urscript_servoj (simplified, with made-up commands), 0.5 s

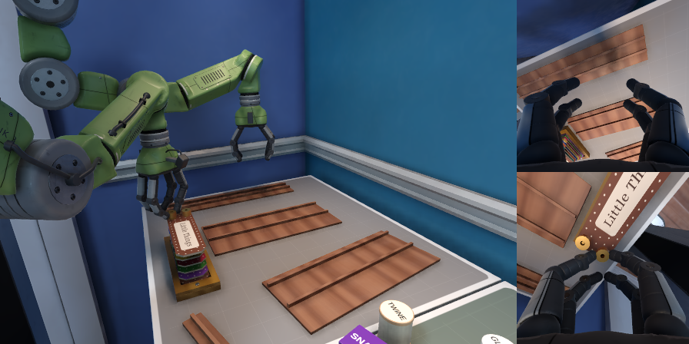R joints -62 -29 61 79 124 143 -31, 241 99 96, 0 0 -100, -80 -60 0, 15, tips 18 -15 147, 18 15 147, -18 9 144, -18 -8 144. L joints 12 -9 72 44 129 136 -83, 515 288 139, 0 0 -100, 94 -35 0, 67, tips 18 42 147, 18 -42 146, -18 -42 147, -18 42 147. Torso joints 760. Base. Camera 241 -589 386, 30 90 -31, 94 -33 -5
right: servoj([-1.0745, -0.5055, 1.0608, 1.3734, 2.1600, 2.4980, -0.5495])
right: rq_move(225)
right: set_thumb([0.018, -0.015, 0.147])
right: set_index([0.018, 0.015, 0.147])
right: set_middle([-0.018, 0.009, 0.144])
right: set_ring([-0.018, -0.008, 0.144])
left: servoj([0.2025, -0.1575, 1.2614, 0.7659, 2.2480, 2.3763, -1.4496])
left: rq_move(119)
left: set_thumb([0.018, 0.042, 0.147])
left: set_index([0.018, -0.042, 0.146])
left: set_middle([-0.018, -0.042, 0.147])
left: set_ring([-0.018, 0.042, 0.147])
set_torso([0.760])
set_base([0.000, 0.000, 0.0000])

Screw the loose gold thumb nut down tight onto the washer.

right: servoj([-1.0808, -0.5185, 1.0728, 1.3693, 2.1616, 2.4849, -0.6065])
right: rq_move(218)
right: set_thumb([0.018, -0.017, 0.147])
right: set_index([0.018, 0.017, 0.147])
right: set_middle([-0.018, 0.012, 0.145])
right: set_ring([-0.018, -0.012, 0.146])
left: rq_move(118)
left: set_thumb([0.019, 0.041, 0.147])
left: set_ring([-0.018, 0.042, 0.146])
